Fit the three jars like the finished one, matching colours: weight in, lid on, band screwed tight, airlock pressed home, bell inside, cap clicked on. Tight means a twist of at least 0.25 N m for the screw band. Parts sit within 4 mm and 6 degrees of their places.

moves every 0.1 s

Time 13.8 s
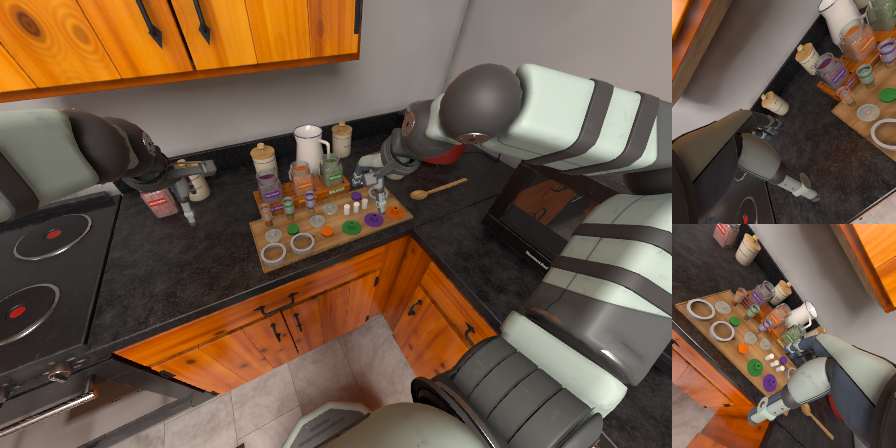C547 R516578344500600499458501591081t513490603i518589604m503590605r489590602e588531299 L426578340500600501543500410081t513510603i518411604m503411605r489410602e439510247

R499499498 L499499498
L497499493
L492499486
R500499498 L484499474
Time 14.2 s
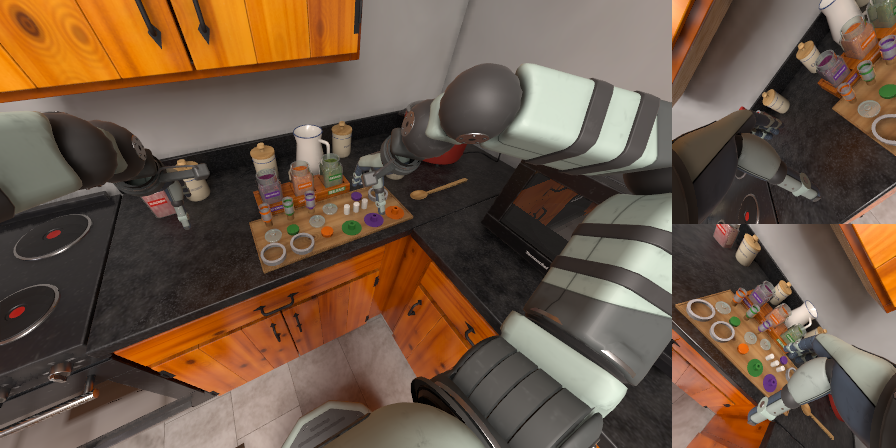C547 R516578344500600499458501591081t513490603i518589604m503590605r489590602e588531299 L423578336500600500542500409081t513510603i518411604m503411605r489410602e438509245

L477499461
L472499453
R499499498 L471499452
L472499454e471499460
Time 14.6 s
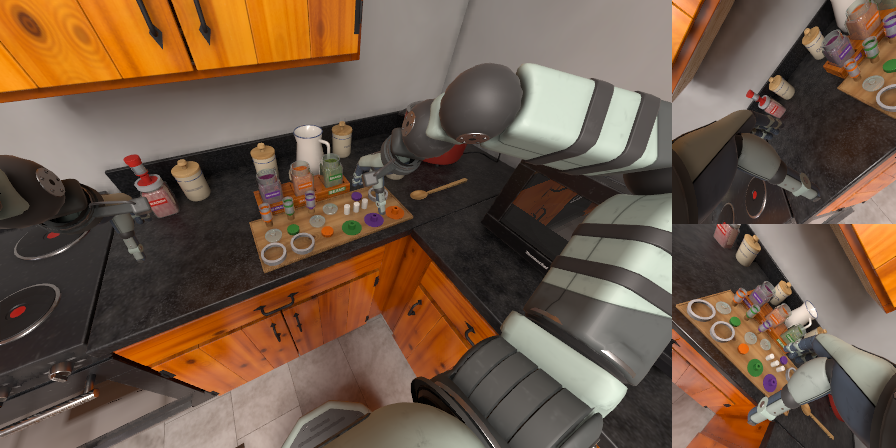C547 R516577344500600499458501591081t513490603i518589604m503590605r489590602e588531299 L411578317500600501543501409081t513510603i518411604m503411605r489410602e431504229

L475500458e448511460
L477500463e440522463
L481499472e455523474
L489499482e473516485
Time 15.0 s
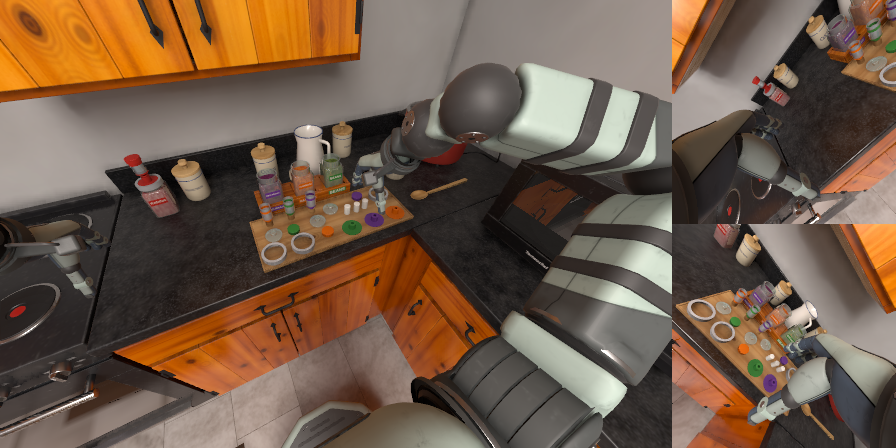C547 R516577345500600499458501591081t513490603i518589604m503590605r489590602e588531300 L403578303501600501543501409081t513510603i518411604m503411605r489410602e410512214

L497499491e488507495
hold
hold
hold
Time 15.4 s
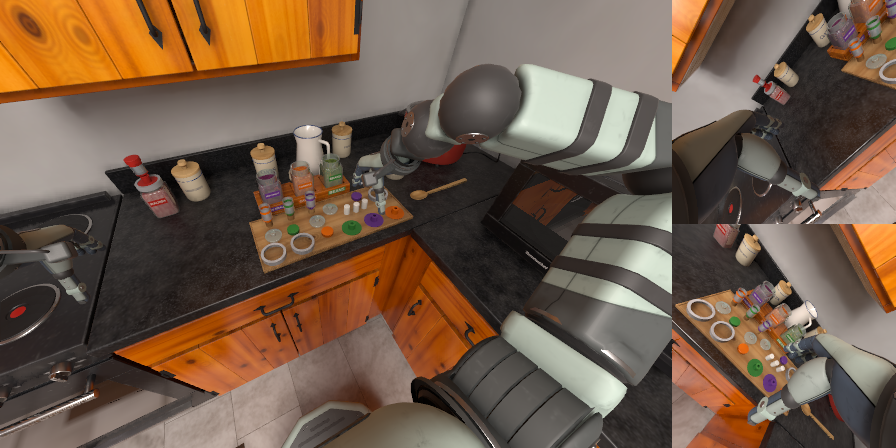C547 R516578345500600499458501591081t513490603i518589604m503590605r489590602e588531299 L402578302500600500543500410081t513510603i518411604m503411605r489410602e406514211

hold
hold
L499499498
hold
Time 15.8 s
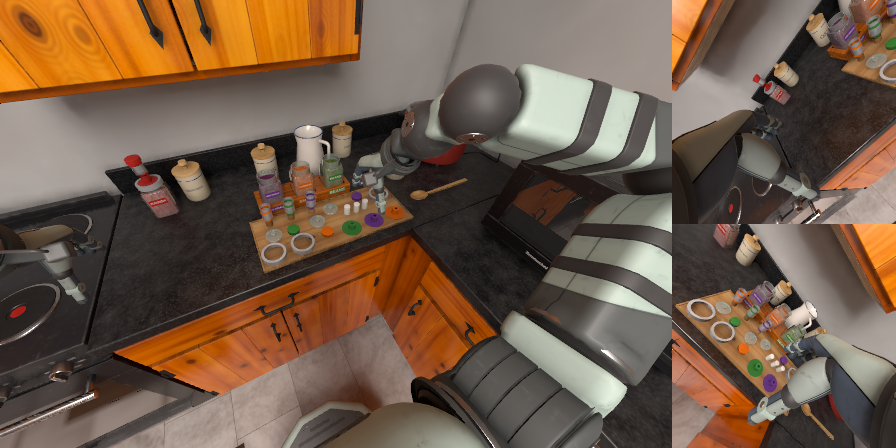C547 R516578345500600499458501591081t513490603i518589604m503590605r489590602e588531299 L402578302501600500543500410081t513510603i518411604m503411605r489410602e406514211

hold
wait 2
Ri501500500r500487501
Ri502500500m501500500r500463494
Rm502500500r502447471
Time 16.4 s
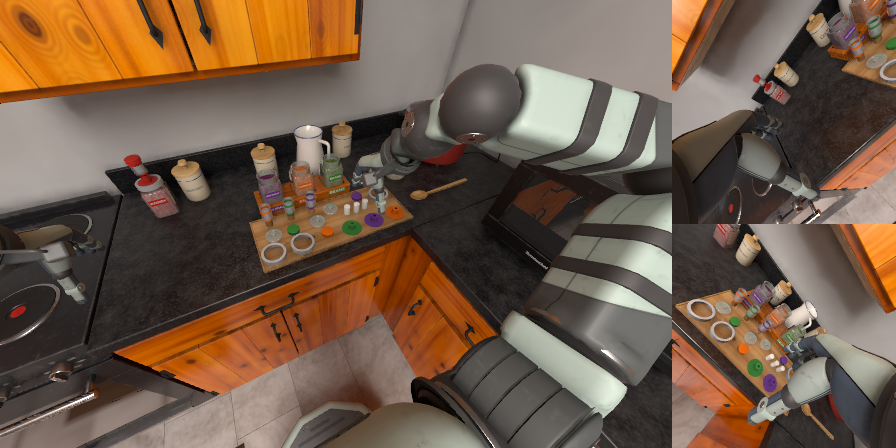C547 R516578345500600499458501591081t513490603i519589604m504590605r489566601e588531299 L402578302501600500543500410081t513510603i518411604m503411605r489410602e406514211

Rr502457456
Rr502481462
Rr501496481
Rr500499494
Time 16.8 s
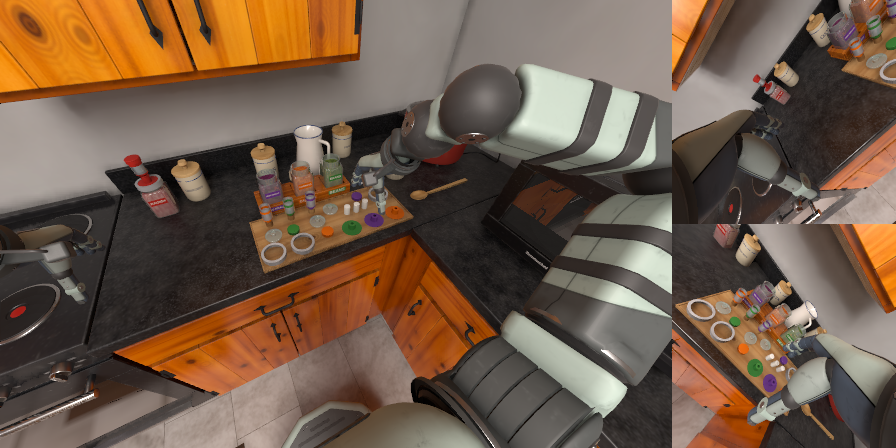C547 R516578345500600499458501591081t513489603i520589604m505590605r492534559e588531299 L402578302501600500543500410081t513510603i518411604m503411605r489410602e406514211

Rr500499496
L501498498
R500500499e500498502 L501495498e499497501
Re501495503 L500491499e499492502
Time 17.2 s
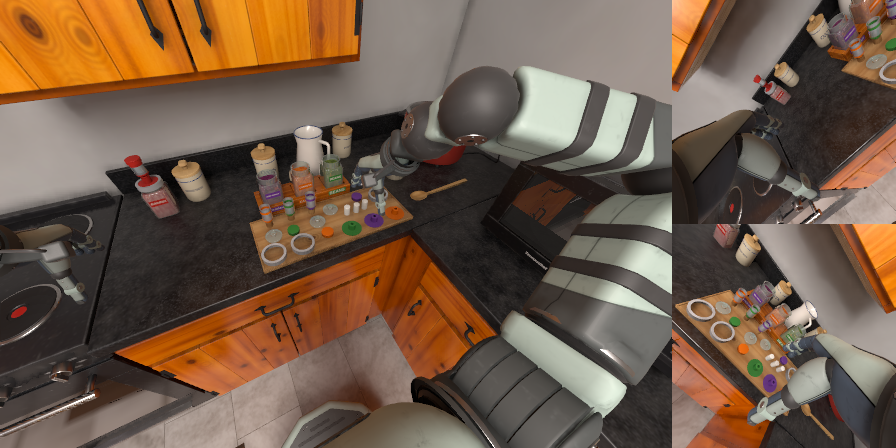C547 R516579345500600499458501591081t513489603i520589604m505590605r491533556e588532300 L402578301501600500543500410081t513510603i518411604m503411605r489410602e406514211

Re501492504 L500487499e499488502
Re502491505 L500485499e499485502
Re502490505 L500483499e500483501
Re501489505 L500482499e500482501
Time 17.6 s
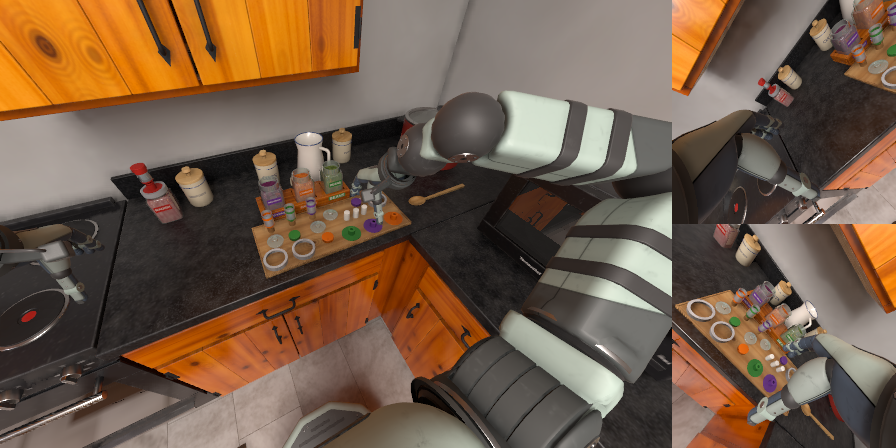C547 R516586345500600499458501591081t513489603i520589604m505590605r491533556e589535301 L402578301501600501543500410081t513510603i518411604m503411605r489410602e406515211

Re501488506 L500480499e500481501
Re501488506 L501480498e499480501
Re500488506 L501481498e499480502
Re500489505 L500483499e500483502
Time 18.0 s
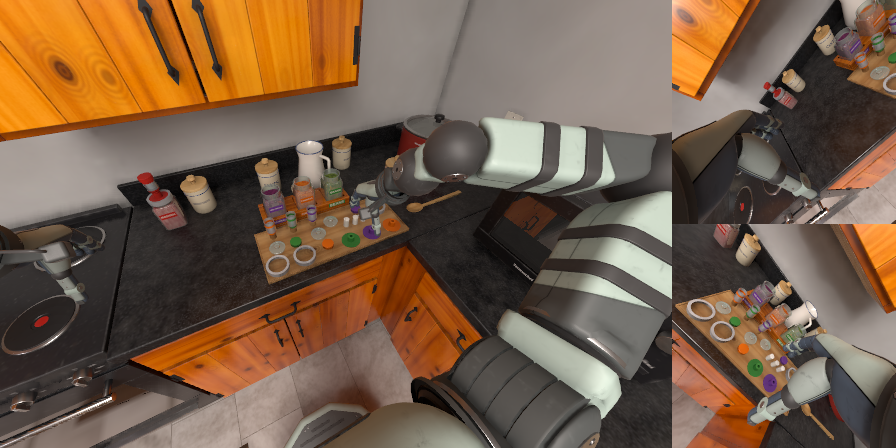C547 R516595344500600499458501591081t513489603i520589604m505590605r491533556e589538304 L402578301501600501543500410081t513510603i518411604m503411605r489410602e406515211

Re500490504 L500485499e500485502
R500499499e500492504 L500488499e500488501
Re499495503 L500491499e500492501
L500495498e500496501
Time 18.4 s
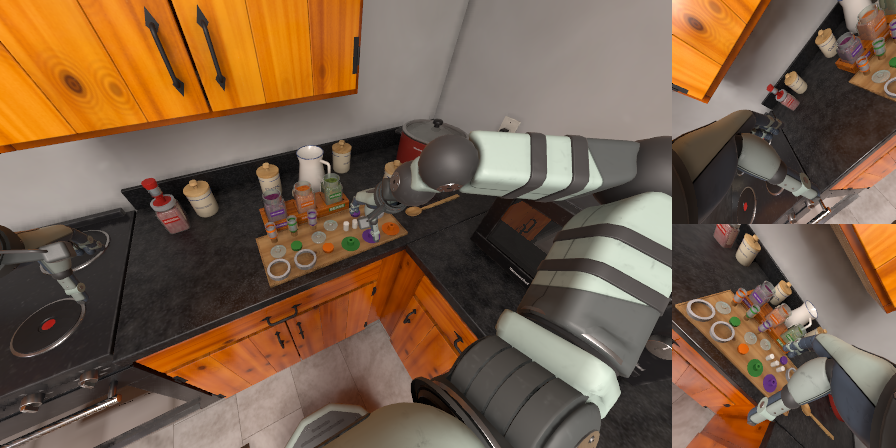C547 R516599345500600499458501591081t513489603i520589604m505590605r491533556e589539305 L402578301501600500543500410081t513510603i518411604m503411605r489410602e406514211

hold
hold
hold
B502500502
B511499510
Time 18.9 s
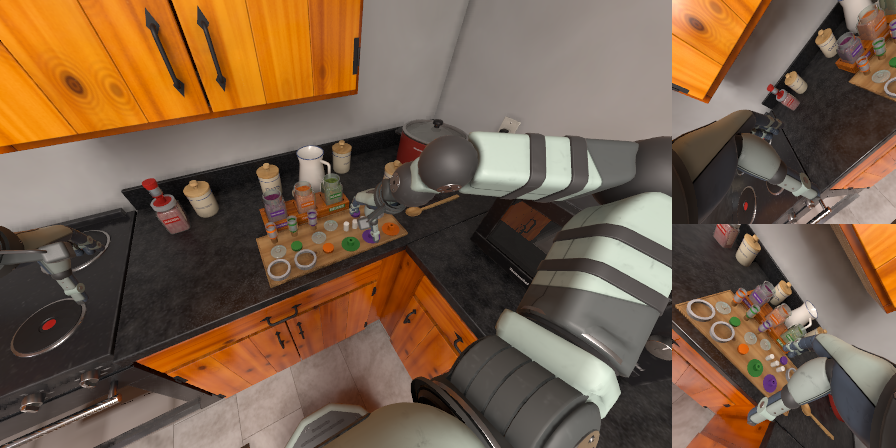C547 R516599345500600499458501591081t513489603i520589604m505590605r491533556e589539305 L402578301501600500543500410081t513510603i518411604m503411605r489410602e406514211

B523497521
B534496531
B541496538
B545496542
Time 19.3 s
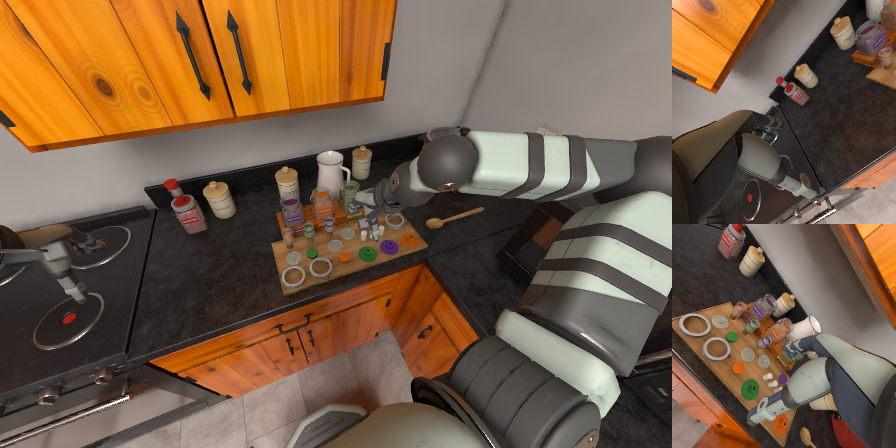C547 R516599345500600499458500591081t513489603i520589604m505590605r491533556e589539306 L402578302500600501543500410081t513510603i518411604m503411605r489410602e405514212

B546496543
B542496539
B533497531
B523498522
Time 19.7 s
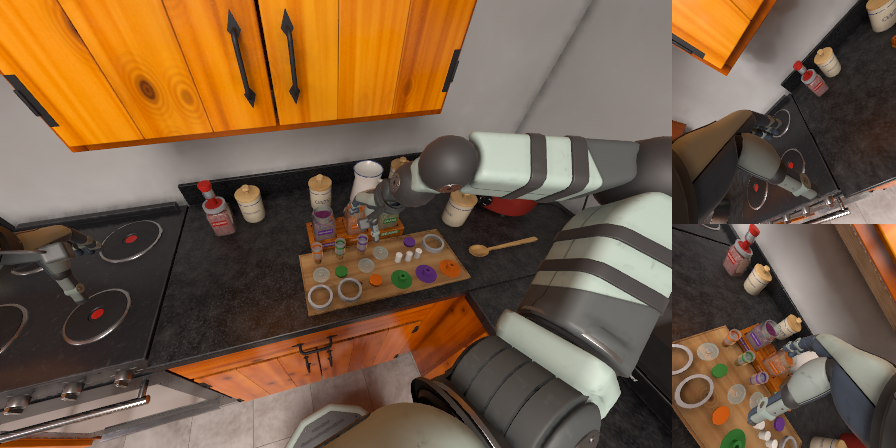C547 R517600344500600499458501591081t513489603i520589604m505590605r491533556e590539303 L402578301501600500543500410081t513510603i518411604m503411605r489410602e407514209

B511499511
hold
hold
hold
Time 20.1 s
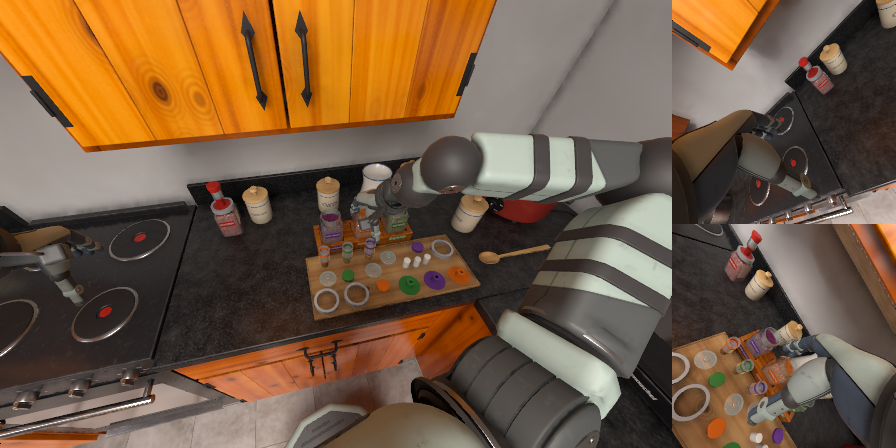C547 R517599344500600499458501591081t513489603i520589604m505590605r491533556e590539304 L402578300501600501543500410081t513510603i518411604m503411605r489410602e406514210

hold
hold
hold
hold
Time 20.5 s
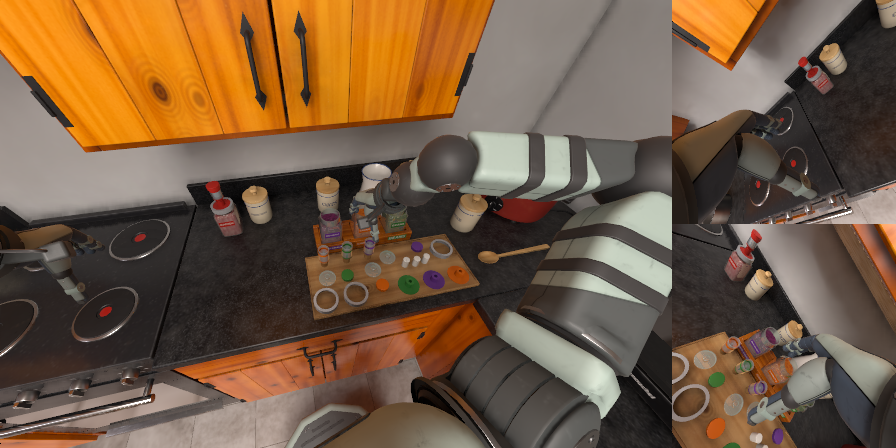C547 R516599345500600499458501591081t513489603i520589604m505590605r491533556e590539305 L402578301501600500543500410081t513510603i518411604m503411605r489410602e406514211

hold
R499501497500498500500t500501500i500497501m500499500
R495505498500495500500t500504501i500493501m500496500
R491514500500489500500t500507501i500490501m500492500
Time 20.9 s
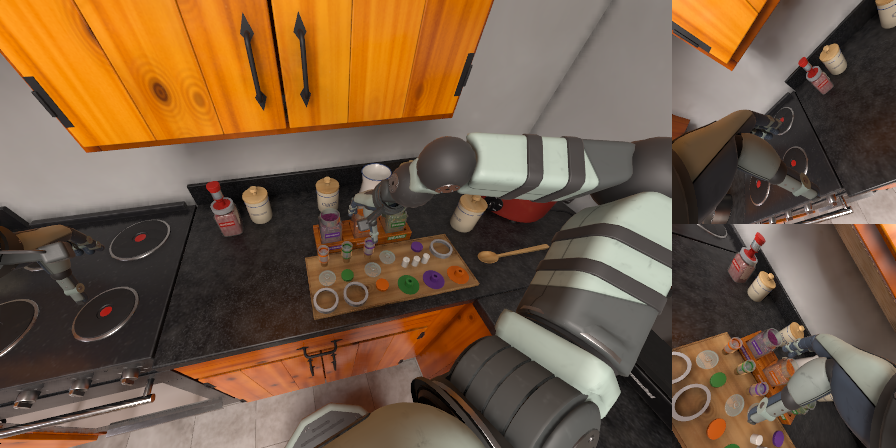C547 R515600345500600499455501589081t513491604i520586605m505588605r491533556e589540306 L402578301501600501543500410081t513510603i518411604m503411605r489410602e406514211

R489522501500485500500t500509501i500489500m500490500
R489526500500483500500t500511501i500490500m500489500 L500500500
R489526498501483500500t500511500i500489500m500489500
R488525498501483501500t500511500i500489500m500489500
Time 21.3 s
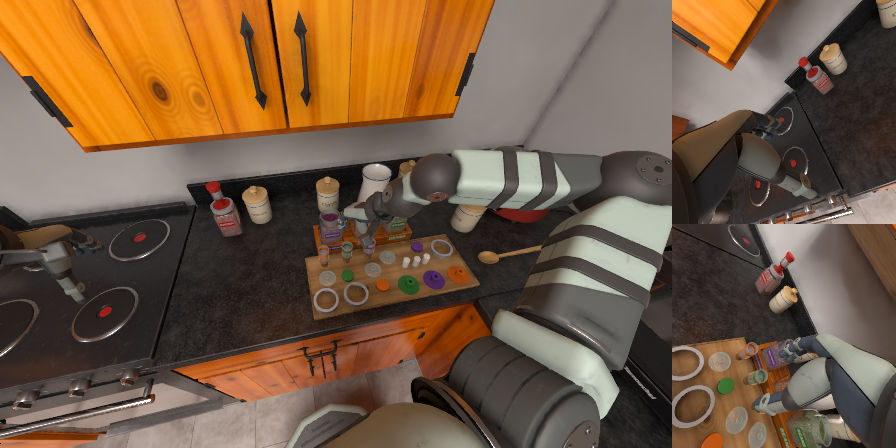C547 R510611345501600499434501575059t513502605i520573605m505576605r491533556e590546309 L402578301501600500543500410081t513510603i518411604m503411605r489410602e406514211

R488526498500483501500t500510500i500489500m500489500
R488526499500483500500t500511500i500496500m500488500
R488526499500482500500t500509500i500495500m500495500
R488526499500482500500t500503500m500495500
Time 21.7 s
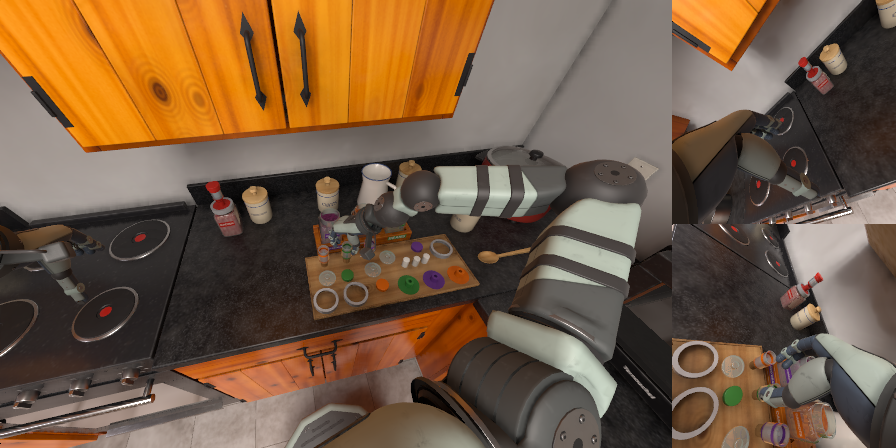C547 R505623345501600499417501555036t513515605i520563606m505563605r491533556e588552313 L402578301501600501543500410081t513510603i518411604m503411605r489410602e406514211

R489526499501483501500t500503500
R489525498501483501500t500504499i500497499m500496499
R488525498500483500500t501516496i500492498m500491497r500500498
R488526499500483500500t500501500i500499500m500499500r500501500
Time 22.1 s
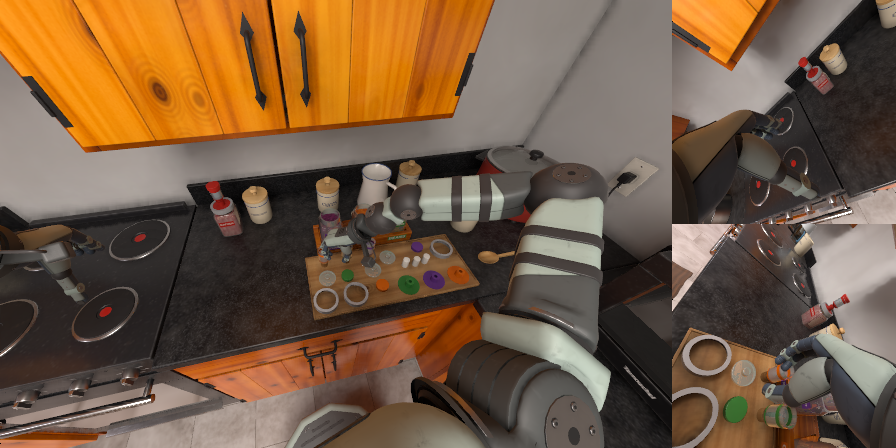C547 R500635345500600500405500532025t513520604i520558605m505559604r491533555e583556318 L402578301501600501543500410081t513510603i518411604m503411605r489410602e406514211

R488526499500483500500i500502501m500502501e481513514
R488526499500483500500r500500501
R489525499500484501500
R492521499501488501500
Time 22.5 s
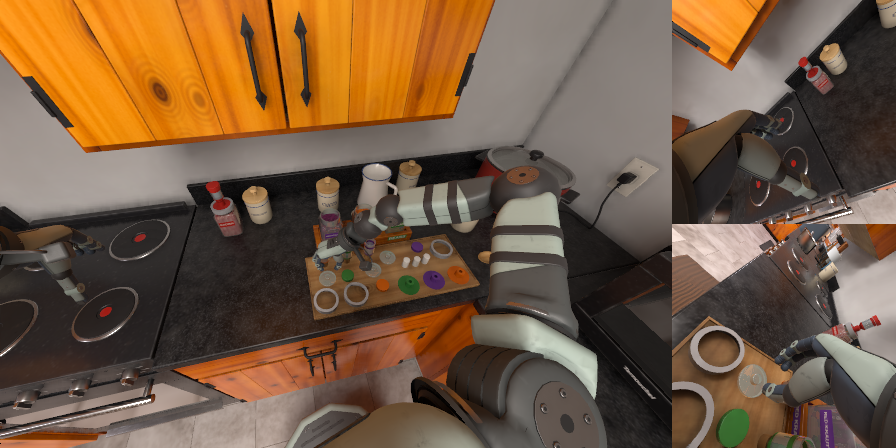C547 R495647345500600500400500506029t513518605i520560606m505560605r491534556e575561324 L402578301501600500543500410081t513510603i518411604m503411605r489410602e406514211

R495516498501493500500
R498508498
hold
hold
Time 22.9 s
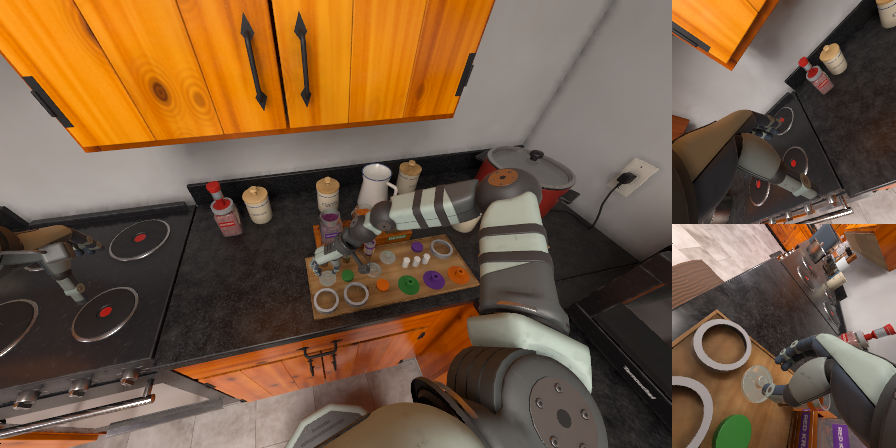C547 R493652344500600500400500500030t513518605i520560606m505560605r491534556e571563326 L402578301501600501543500410081t513510603i518411604m503411605r489410602e406514211

hold
hold
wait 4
R501507500t500505500i500496500m500496500
R501516501t500506500i500494500m500495500
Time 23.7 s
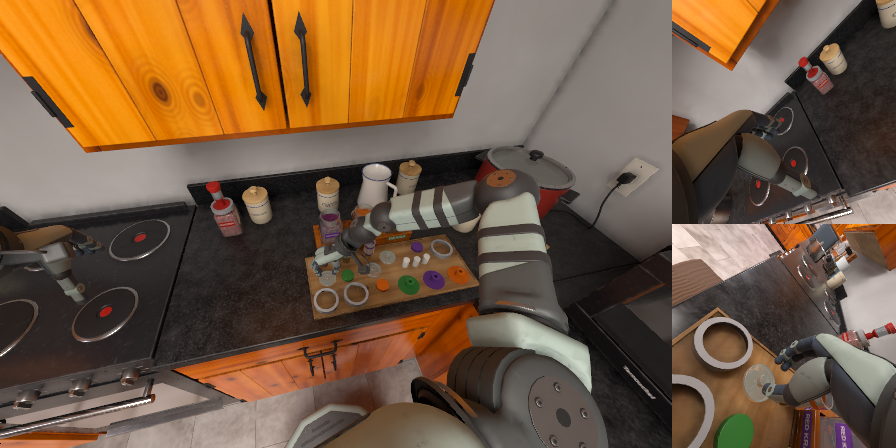C547 R493654345500600500400500500026t513520605i520559606m505559605r491534556e571563326 L402578301501600501543500410081t513510603i518411604m503411605r489410602e406514211

R500518501t500506500i500494500m500495500
R500513501t500505500i500494500m500495500
R500508499t500504500i500494500m500495500
R500504498t500505500i500494500m500495500
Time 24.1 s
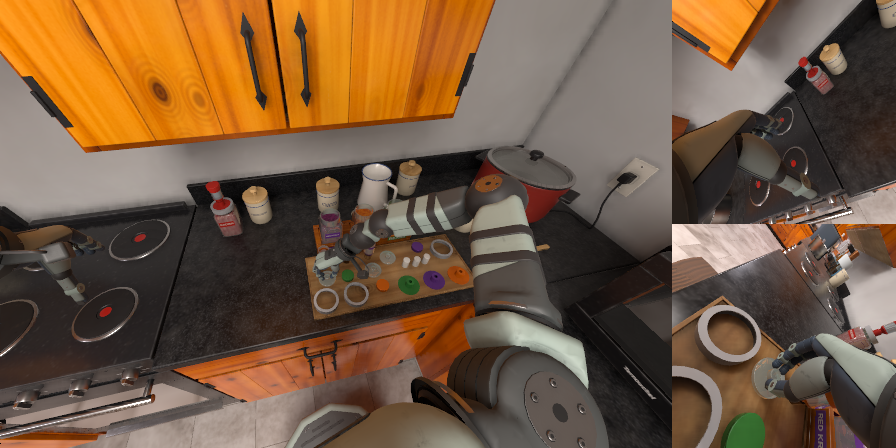C547 R493659345500600500400500500015t513525605i520552606m505553605r491534556e569567327 L402578301501600500543500410081t513510603i518411604m503411605r489410602e406514211

Rt500500499i500494500m500495500
R501500499t500502499i500498499m500499499
Rt501508497i499496498m500497498r500500499
Rt502516495i499494497m500495497r500500497
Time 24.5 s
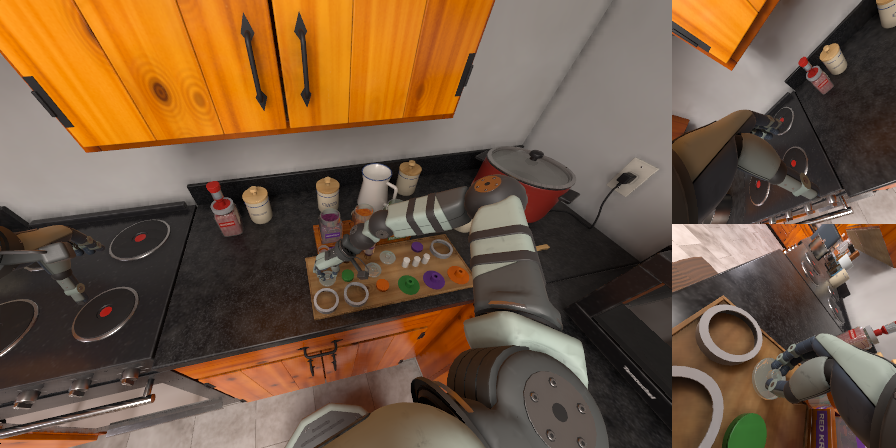C547 R493660345500600500400500500011t513526604i520549605m505551605r491534555e569567327 L402578301501600501543500410081t513510603i518411604m503411605r489410602e406514211

R500498499500501500500t502519494i499492497m500493497
R500491499500505500500
R500483499500510500500t501516495i498492497r500500498
R500476499500515500500m499492497r500500498
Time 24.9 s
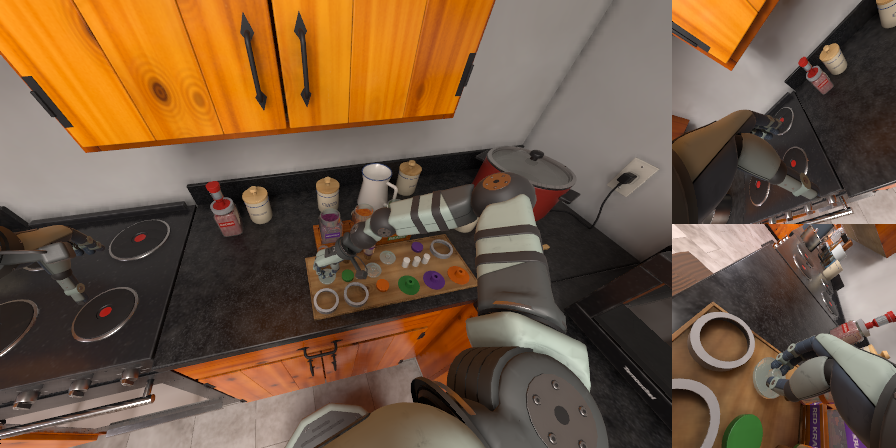C547 R493656345500600500400500508009t513528604i521549605m506551605r491534553e571565326 L402578301501600500543500410081t513510603i518411604m503411605r489410602e406514211

R500471499500517500500t501510497i498494498m499495498r500500498
R501470499500518500500r500500498e512488493
R501471499500519500500t501512496i499493498m500494497r500500498e509490494
R500471501500519500500t502514495i499492497m500493497r500501498
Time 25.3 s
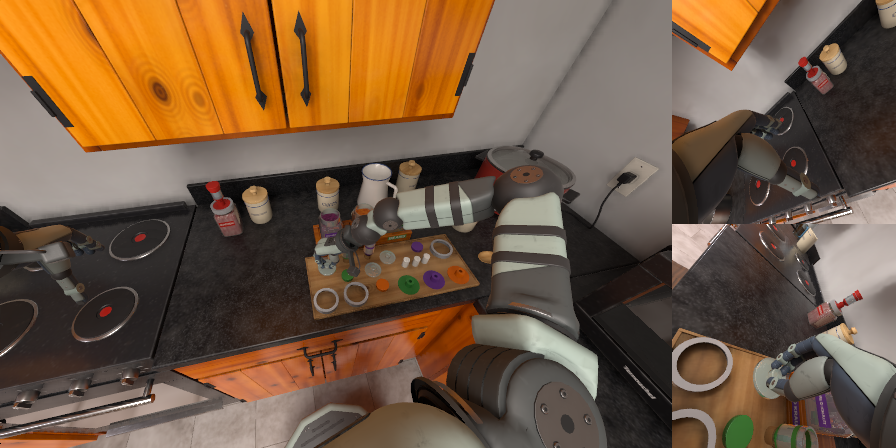C547 R493642345500600500408500538010t513528604i520549606m505551605r491534550e576560323 L402578301501600500543500410081t513510603i518411604m503411605r489410602e406514211

R500470505500519500500t502516495i498491497m500492497r500501498
R500473509500518500500r500501498
R500476514500518500500i498492497
R501480518500518500500r500501499
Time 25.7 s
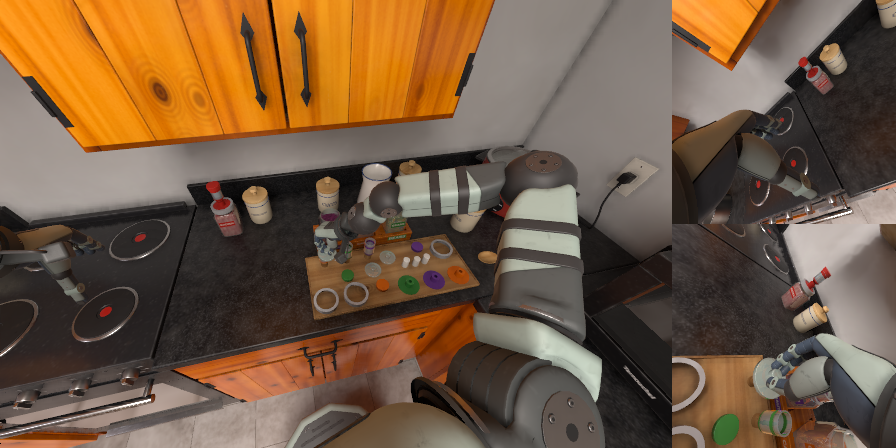C547 R493631351500600500422500563010t513528604i520549606m505551605r491535548e575553322 L402578301501600500543500410081t513510603i518411604m503411605r489410602e406514211

R501483522500519500500
R501486524500519500500t501513495i499493497m500494497r500501499
R501488525500518500500t501511497i499494498m500495498
R502491526500518500500
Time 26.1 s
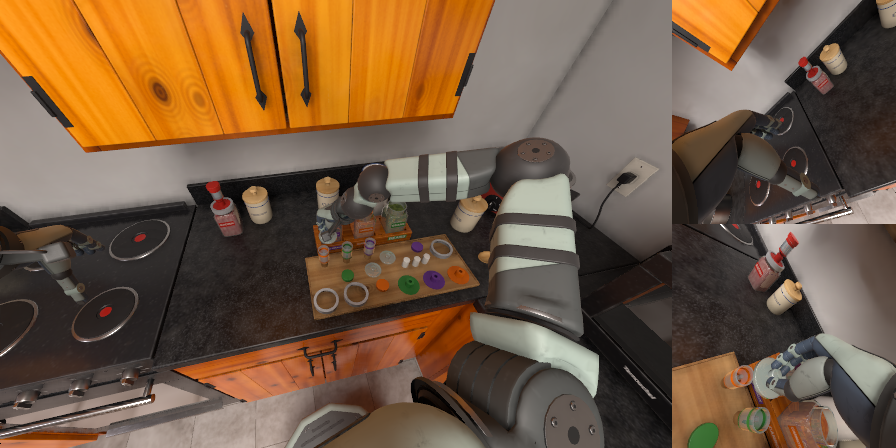C547 R494626362500600500443500582010t513527604i520549605m505551605r491536547e569548322 L402578301501600500543500410081t513510603i518411604m503411605r489410602e406514211

R502492527500519500500
R502494527500519500500
R501496527500519500500e477501506
R501498527501518500500
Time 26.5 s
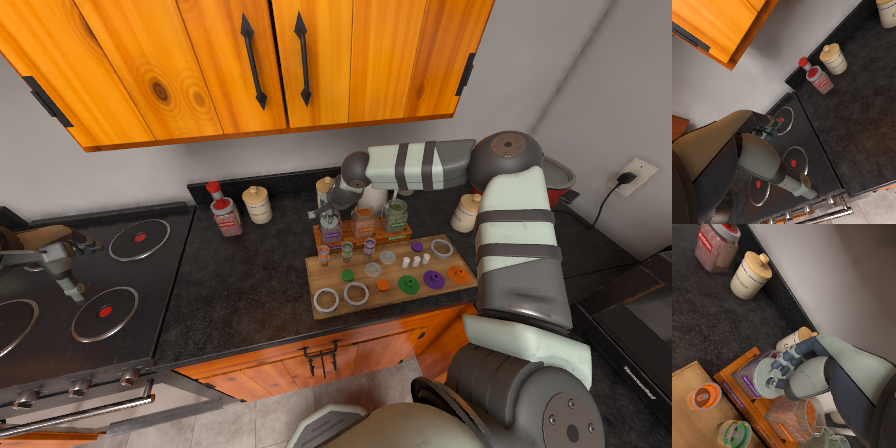C547 R495623375500600500469500595010t513527605i520549605m505551605r491536547e561546324 L402578301501600500543500410081t513510603i518411604m503411605r489410602e406514211

R502498526501518499500
R502499523500516499500
R501499517500512500500
R501499509500507500500
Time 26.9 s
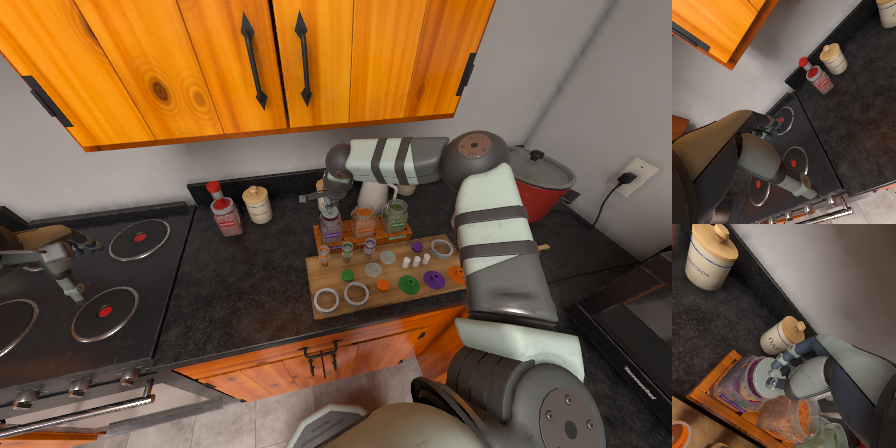C547 R495623384500600500489500599010t513527605i520549605m505551605r491536547e551547326 L402578301501600500543500410081t513510603i518411604m503411605r489410602e406514211

R501499502501502500500
hold
hold
R501503500
